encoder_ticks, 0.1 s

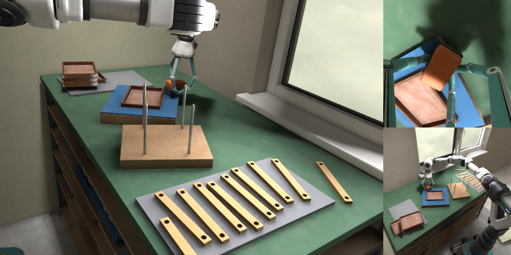R joints 49 87 -53 71 -84 80 -41, 450 -637 857, 6 9 -99, -92 -39 -9, 36, tips 0 -42 199, 5 15 194, -5 15 194. Torso joints 325. Base. Camera -731 -482 1290, 88 -17 -44, -15 -99 8
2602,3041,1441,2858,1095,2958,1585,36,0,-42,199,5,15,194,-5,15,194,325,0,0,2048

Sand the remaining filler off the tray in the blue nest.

2573,3076,1432,2876,1128,2931,1570,21,0,-8,191,-9,-5,185,9,-5,185,325,0,0,2048
